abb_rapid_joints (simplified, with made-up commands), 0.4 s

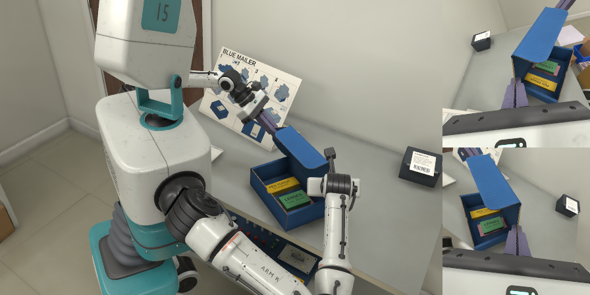R joints 53 59 -50 120 74 -58 -5, 511 -135 161, 48 55 -68, 82 -56 12, 2. L joints 58 61 -56 119 76 -54 -5, 514 140 160, 48 -55 -68, -81 -57 -12, 2. Torso joints 313. Base. Camera -132 -754 951, 34 72 -61, 91 -42 1
T_ROB_R: MoveAbsJ [53.5,58.8,-50.4,119.9,74.1,-58.1,-4.6], v10, fine, tool0;
T_ROB_R: g_MoveTo 2.0;
T_ROB_L: MoveAbsJ [57.7,61.2,-56.0,119.4,76.0,-54.4,-4.6], v10, fine, tool0;
T_ROB_L: g_MoveTo 2.0;
Set_torso [313.0];
Set_base [0.0,0.0,0.0];

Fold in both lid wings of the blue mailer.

T_ROB_R: MoveAbsJ [46.1,48.1,-53.2,129.9,28.3,-69.5,40.3], v150, fine, tool0;
T_ROB_R: g_MoveTo 0.5;
T_ROB_L: MoveAbsJ [50.7,50.6,-57.9,129.6,30.2,-67.3,43.0], v150, fine, tool0;
T_ROB_L: g_MoveTo 0.0;
Set_base [0.1,0.0,0.0];
